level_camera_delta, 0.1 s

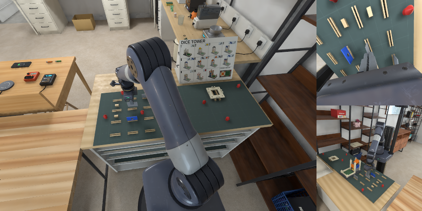R -161 661 519, 0 100 0, -8 0 100, 3. Base. Camera 747, 0 80 60, 100 0 0

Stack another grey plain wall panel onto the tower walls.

R520467503500527500497 B500500500
